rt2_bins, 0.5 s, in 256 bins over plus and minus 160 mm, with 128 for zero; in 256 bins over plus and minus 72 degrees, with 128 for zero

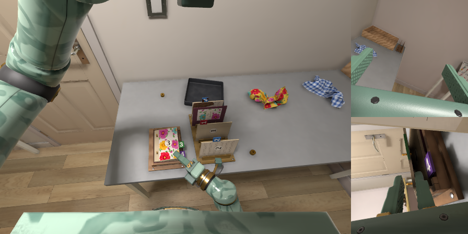R 332 -9 55, 69 71 -15, 2 -23 -97, 19. L 354 -117 575, 15 -99 -7, -96 -16 23, 110. Base. Head 0 54. Camera 129 0 595, 59 0 -81, 0 -100 0

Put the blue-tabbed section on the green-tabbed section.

0 110 109 140 124 124 135 198 128 128 128 128 128 128 0 128 128 128 128 128
